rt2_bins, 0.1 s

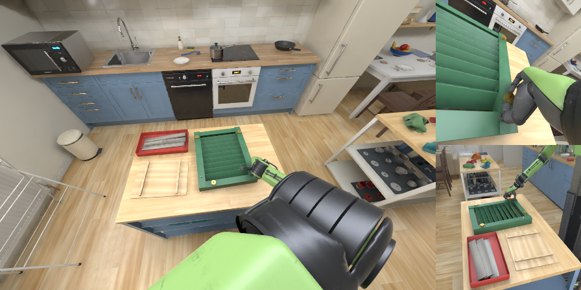R 336 -446 54, 0 0 -100, 65 -76 0, 15, tips 18 27 106, 18 69 108, 6 44 71, -10 41 64. Base. Head -35 52. Camera 112 -43 818, 51 -35 -79, -57 -82 0

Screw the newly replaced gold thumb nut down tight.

0 128 128 128 128 128 128 223 124 129 128 131 126 128 128 128 128 128 128 128 128 128 128 128 128
